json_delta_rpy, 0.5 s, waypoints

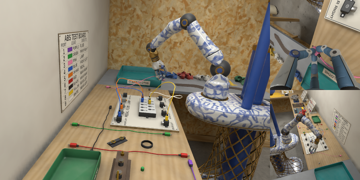R 352 -317 144, -44 -14 -89, 89 -22 -40, 6, tips 0 -6 143, 13 4 146, -12 4 146. Base. Camera 524 1164 516, 2 -95 -31, -100 -5 8

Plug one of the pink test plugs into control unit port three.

{"arm": {"position": {"x": 61.6, "y": 140.6, "z": 33.1}, "rotation": {"roll": -8.9, "pitch": -21.9, "yaw": -28.2}, "grip": 0.09, "thumb": {"thumb_x": 0.0, "thumb_y": 13.0, "thumb_z": -8.0}, "index": {"index_x": -29.9, "index_y": -11.3, "index_z": -22.0}, "middle": {"middle_x": 28.9, "middle_y": -11.2, "middle_z": -21.0}}, "base": {"forward": -0.1, "left": -0.1, "turn_left": 0.0}}
